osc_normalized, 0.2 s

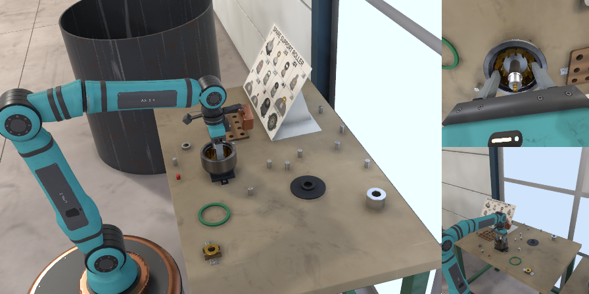R 506 34 88, 0 0 -100, 0 100 0, 67. Base. Camera 344 -1288 1063, 10 80 -59, 98 -20 -10

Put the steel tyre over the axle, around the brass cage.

[0.000, 0.000, 0.000, 0.005, -0.002, -0.001, -0.04, 0.000, 0.000, 0.000]
